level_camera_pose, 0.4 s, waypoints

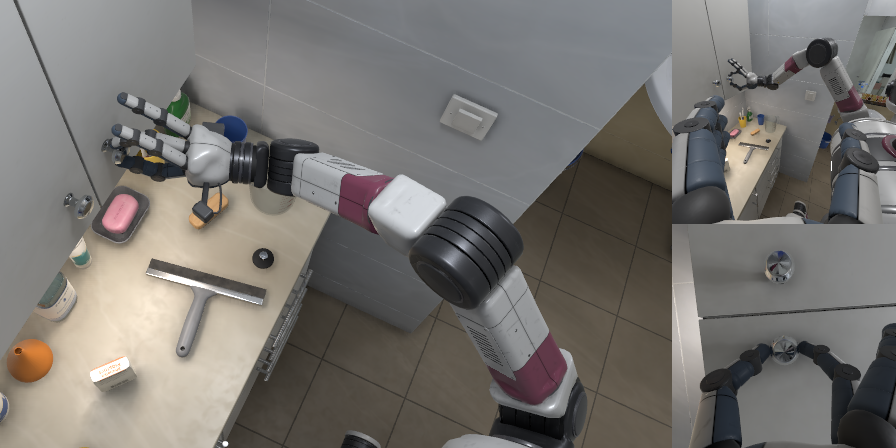R -176 884 473, -100 0 3, 0 -100 -1, 32, tips 0 -25 145, 23 103 129, 0 24 147, -23 102 129. L 66 773 -100, 9 7 99, 100 0 -9, 126, tips 0 76 145, 23 -74 147, 0 -74 147, -23 -74 147. Camera 1423, 12 91 39, 99 -13 0
R456721368400500503500400499032t500500500i500500500m500500500r500500500 L516693225509507599600500491126t500500500i500500500m500500500r500500500

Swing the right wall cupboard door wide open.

R457721368400500503500400499012t500522491i500493506m500466483r500493506
